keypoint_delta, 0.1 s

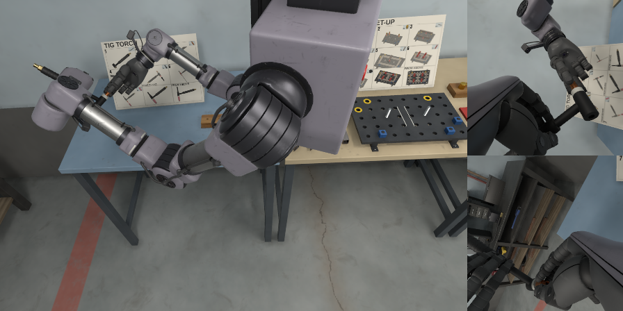R -440 594 771, -41 7 -91, -68 64 35, 4, tips 15 37 124, 21 55 126, 5 57 125, -12 43 56, -28 40 50. L -509 558 739, -52 60 61, -49 38 -78, 14, tips 16 -31 124, 22 -60 125, 5 -60 125, -12 -60 122, -30 -55 109. Base. Camera 1803, -6 78 63, 100 7 0

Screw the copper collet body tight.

R514513493462475518481480509t502513496i499494498m500494497r500499500l500500500 L499499500508495511494505489t505461481i498523490m500512495r499503499l500500500 B500500500
